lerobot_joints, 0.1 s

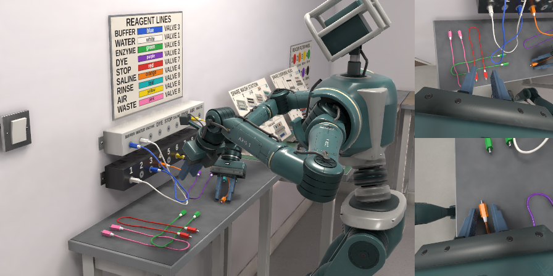R joints 79 15 -102 94 89 -44 -22, 394 106 866, -7 54 -84, 99 13 0, 30. L joints 120 110 -107 130 89 -69 3, 368 395 1041, 55 -20 -81, -33 -94 1, 31. Torso joints 405. Base. Camera -285 1601 1516, 43 -86 -26, -90 -45 1
{"right_j1.pos": 78.8, "right_j2.pos": 15.2, "right_j3.pos": -102.3, "right_j4.pos": 94.4, "right_j5.pos": 89.5, "right_j6.pos": -44.4, "right_j7.pos": -21.8, "right_grip.pos": 27, "left_j1.pos": 120.1, "left_j2.pos": 109.7, "left_j3.pos": -107.2, "left_j4.pos": 130.1, "left_j5.pos": 88.8, "left_j6.pos": -69.3, "left_j7.pos": 2.6, "left_grip.pos": 28, "t1.pos": 405.4, "forward.pos": 0.0, "left.pos": 0.0, "turn_left.pos": 0.0}

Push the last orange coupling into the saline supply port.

{"right_j1.pos": 78.8, "right_j2.pos": 15.2, "right_j3.pos": -102.2, "right_j4.pos": 94.4, "right_j5.pos": 89.4, "right_j6.pos": -44.4, "right_j7.pos": -21.8, "right_grip.pos": 0, "left_j1.pos": 120.1, "left_j2.pos": 109.7, "left_j3.pos": -107.2, "left_j4.pos": 130.1, "left_j5.pos": 88.8, "left_j6.pos": -69.3, "left_j7.pos": 2.6, "left_grip.pos": 28, "t1.pos": 405.3, "forward.pos": 0.2, "left.pos": 0.1, "turn_left.pos": 0.0}
